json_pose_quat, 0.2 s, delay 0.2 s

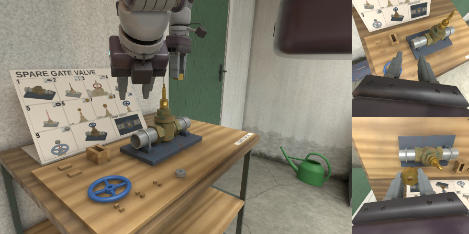R 493 -74 255, 1 1 -100, -17 99 1, 35. L 389 209 235, 60 -36 -71, -52 -85 -1, 38. Base. Camera 46 492 297, 60 -75 -26, -78 -63 2
{"right": {"position": [0.493, -0.074, 0.255], "rotation": [0.003, -0.085, 0.996, 0.004], "gripper": 0.035}, "left": {"position": [0.389, 0.209, 0.235], "rotation": [0.100, 0.890, -0.250, 0.367], "gripper": 0.038}, "base": [0.000, 0.000, 0.000]}

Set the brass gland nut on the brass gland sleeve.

{"right": {"position": [0.488, -0.005, 0.258], "rotation": [0.002, -0.222, 0.975, 0.005], "gripper": 0.022}, "left": {"position": [0.389, 0.210, 0.235]}}
